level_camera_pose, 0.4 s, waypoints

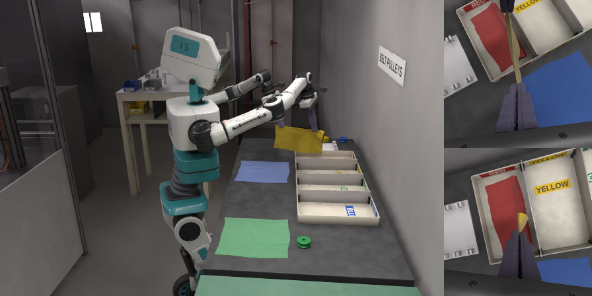R 419 640 1875, 23 97 3, -48 14 -87, 2. L 270 639 1959, 33 93 -18, -49 0 -87, 2. Base. Camera 844, -2 36 93, 100 5 0
R605660719523597503452514413002 L567660740533593482451500413002 B500500500

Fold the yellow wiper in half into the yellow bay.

R605660719523597502452514413000 L567660740533593482451500413000 B501500481
